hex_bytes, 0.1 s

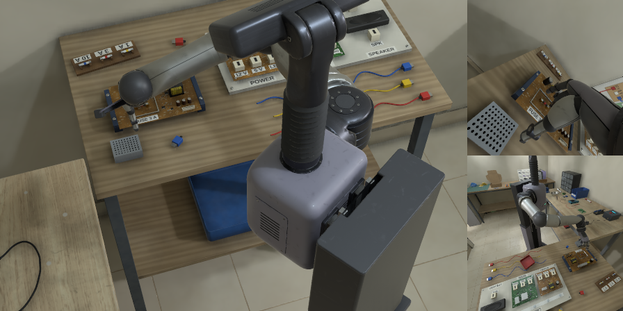R -261 1290 1115, 0 100 0, -29 0 96, 59, tips 12 -10 103, 13 87 104, 5 37 62, -9 34 55. Base. Camera 1365, -2 80 61, 100 2 0

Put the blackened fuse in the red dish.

7D68428038008008008018018257D080A7E07C3800800800800800800800800800
